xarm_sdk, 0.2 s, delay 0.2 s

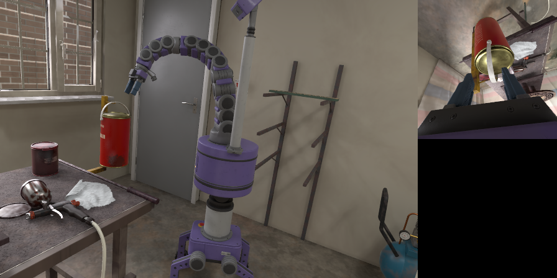R 561 30 1192, 28 35 -90, -75 66 3, 57. Base. Camera 58 1486 1351, 4 -97 -24, -99 -6 11
arm.set_servo_cartesian([560.7, 30.2, 1191.7, 178.3, 26.3, -132.4])
arm.set_gripper_position(516)
base.move(0.0, 0.0, 0.0)

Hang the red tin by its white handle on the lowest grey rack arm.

arm.set_servo_cartesian([567.3, 47.3, 1183.5, 179.5, 29.5, -126.0])
